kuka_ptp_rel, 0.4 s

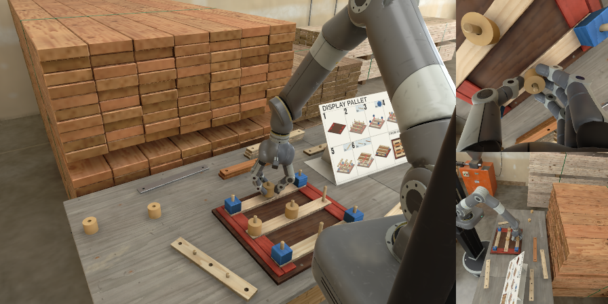R joints 6 43 15 105 -20 36 -59, 602 82 66, 3 9 -100, 44 89 9, 34, tips 0 -26 176, 30 15 175, 0 31 179, -30 16 176. Torso joints 855. Base. Camera -261 429 701, 85 -20 -48, -23 -97 0

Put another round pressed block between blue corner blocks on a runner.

PTP_REL {A1 -0.22, A2 1.10, A3 -0.29, A4 -0.27, A5 -0.03, A6 -0.95, A7 0.39}
GRIP(18.8)
SET_thumb({thumb_x 0.0, thumb_y -1.2, thumb_z -0.1})
